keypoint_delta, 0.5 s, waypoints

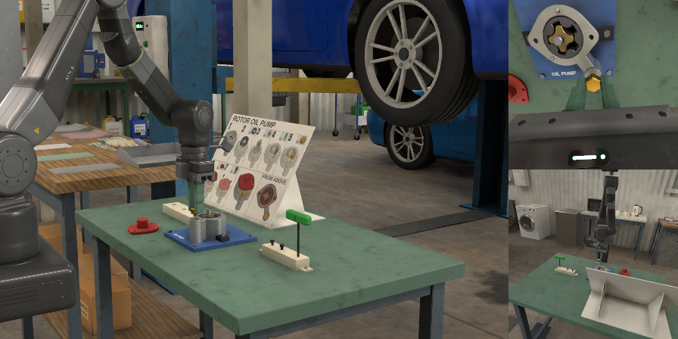R -144 398 1620, 0 100 0, 55 0 -83, 21. Base. Camera 1298, 0 19 98, 100 1 0

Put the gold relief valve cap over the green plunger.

R500511500511500482488500517 B500500500
